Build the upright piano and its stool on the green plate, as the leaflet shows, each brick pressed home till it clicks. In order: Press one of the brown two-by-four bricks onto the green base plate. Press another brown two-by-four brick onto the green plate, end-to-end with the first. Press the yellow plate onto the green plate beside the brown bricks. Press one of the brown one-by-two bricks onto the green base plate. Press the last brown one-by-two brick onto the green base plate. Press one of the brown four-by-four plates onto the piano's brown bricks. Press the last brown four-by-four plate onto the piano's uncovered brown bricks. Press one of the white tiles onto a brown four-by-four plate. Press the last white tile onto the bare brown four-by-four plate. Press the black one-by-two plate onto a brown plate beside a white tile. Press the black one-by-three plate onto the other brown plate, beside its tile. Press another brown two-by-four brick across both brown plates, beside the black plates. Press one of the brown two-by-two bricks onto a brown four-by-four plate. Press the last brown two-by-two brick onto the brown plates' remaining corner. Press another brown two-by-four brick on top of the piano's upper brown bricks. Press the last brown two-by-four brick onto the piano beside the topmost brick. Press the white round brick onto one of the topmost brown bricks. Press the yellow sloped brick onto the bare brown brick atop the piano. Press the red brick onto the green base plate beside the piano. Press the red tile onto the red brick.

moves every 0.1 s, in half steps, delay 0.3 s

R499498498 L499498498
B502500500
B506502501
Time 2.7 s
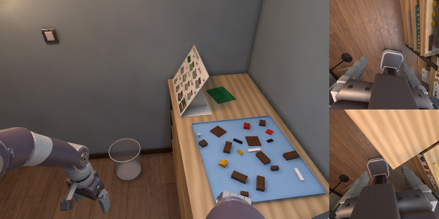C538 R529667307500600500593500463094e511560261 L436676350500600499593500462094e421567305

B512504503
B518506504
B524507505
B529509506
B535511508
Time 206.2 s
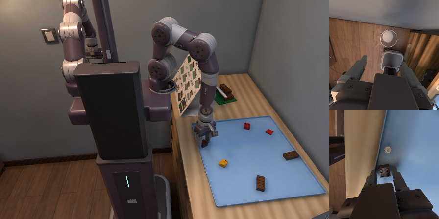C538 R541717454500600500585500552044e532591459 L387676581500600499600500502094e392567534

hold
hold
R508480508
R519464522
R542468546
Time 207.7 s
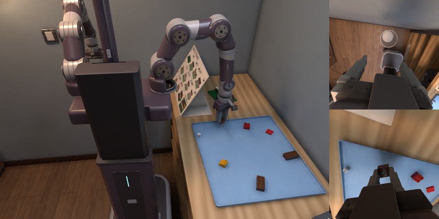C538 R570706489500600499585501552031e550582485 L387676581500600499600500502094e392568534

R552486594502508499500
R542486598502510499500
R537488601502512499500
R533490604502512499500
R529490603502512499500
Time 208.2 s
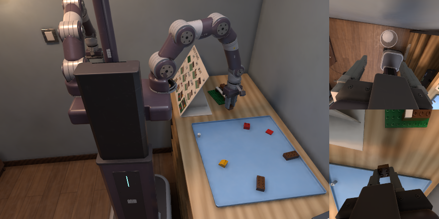C538 R586703514500600499588501547031e553585500 L387676581500600499600500502094e392568534

R528490598502512499500
R524492591502510501500
R517494575500508500500
R515496560501506498500e505524535 Le500502500
R510502540502504499500
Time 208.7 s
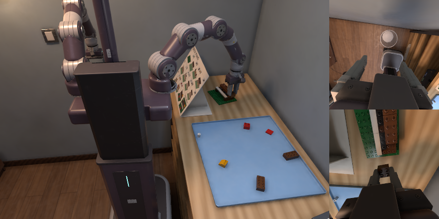C538 R594701541500600499593500537031e553592515 L387676581500600499600500502094e392568534

R506508524502504499500
R501510511
R499508502
hold
hold
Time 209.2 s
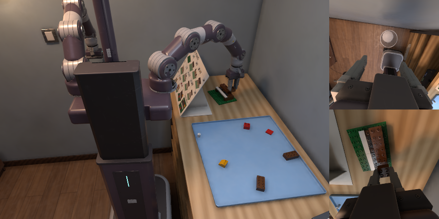C538 R597702554500600499595500532031e554599523 L387676581500600499600500502094e392568534

hold
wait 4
R497496497
hold
hold
hold
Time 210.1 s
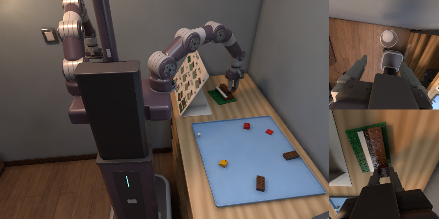C538 R597703554500600499595500532031e554600523 L387676581500600499600500502094e392568534

R497500497
R495504495
R495512495
R497518495
R498518499
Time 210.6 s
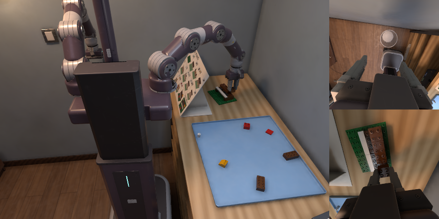C538 R597703554500600499595500532031e554600523 L387676581500600499600500502094e392568534

R498516501
R496512499
R497508497
R497508497
R498510499
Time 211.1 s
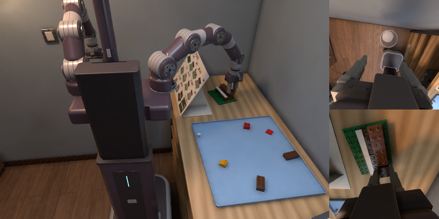C538 R597708554500600499595500532031e555604524 L387676581500600499600500502094e392568534

R498512499
R499516498
hold
hold
hold
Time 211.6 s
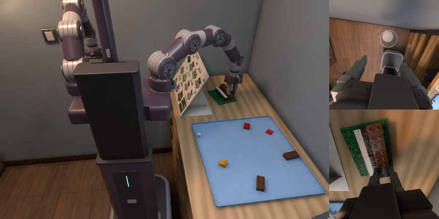C538 R597710554501600499595500532031e555606524 L387676581500600499600500503094e392568534

hold
R499504498500500500500
R499498498500500500510
R499498498500500500509
hold
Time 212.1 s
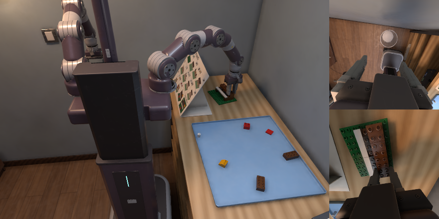C538 R597710554501600499595500532031e555606524 L387676581500600499600500502094e392568534

hold
R497492497
R497474489
R497458472500502500500
R497456441498506499500
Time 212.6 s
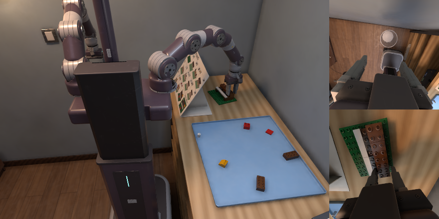C538 R597710554501600499595500532040e555605524 L387676581500600499600500502094e392568534

R496466412498510501503
R497476396495510503500
R498484392495510503504
R496490389496510501500
R494494391496512501500
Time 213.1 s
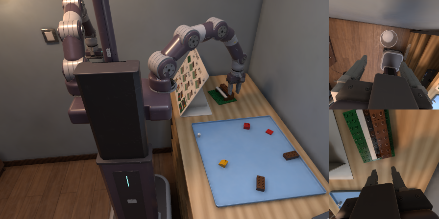C538 R596701539501600498596500527043e555594517 L387676581500600499600500502094e392568534

R496496391494512500500
R496498391494512500500
R496500391493514502500
R496500389493514502500
R496502389494514500500
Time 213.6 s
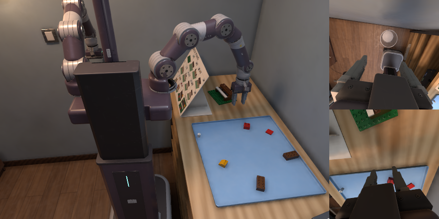C538 R596700510500600495599501517045e557586501 L387676581500600499600500502094e392568534

R496502389494514500500
R496502391494514500500
R496504391494516500500
R496504391494516500500
R496504389492514500500
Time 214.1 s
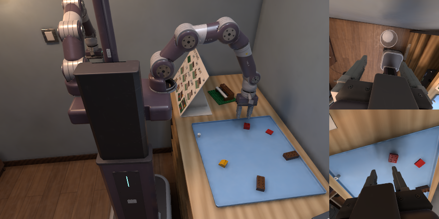C538 R596700481497600490600503504045e559585485 L387676581500600499600500502094e392568534

R498506390492514500500
R498506392494514498500
R496506389494514498500
R496508391494512500500
R498508392492512500500
